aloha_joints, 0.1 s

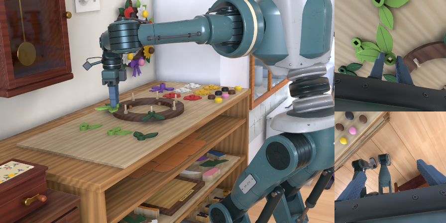R joints -13 133 26 127 -51 72 -135, 328 -255 272, 0 0 -100, 0 -100 0, 110. L joints 89 78 -98 101 -92 81 -109, 412 430 92, 0 0 -100, 74 -67 0, 24. Torso joints 338. Base. Camera -933 1121 492, 80 -54 -28, -57 -82 -4
[1.549, 1.364, -1.713, 1.767, -1.608, 1.414, -1.904, 0.22, -0.219, 2.316, 0.449, 2.220, -0.891, 1.258, -2.348, 1.00, 0.338, 0.000, 0.000, 0.000]

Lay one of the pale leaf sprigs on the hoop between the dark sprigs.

[1.541, 1.222, -1.691, 1.729, -1.605, 1.425, -1.897, 0.00, -0.218, 2.316, 0.449, 2.219, -0.890, 1.259, -2.349, 1.00, 0.338, 0.000, 0.000, 0.000]
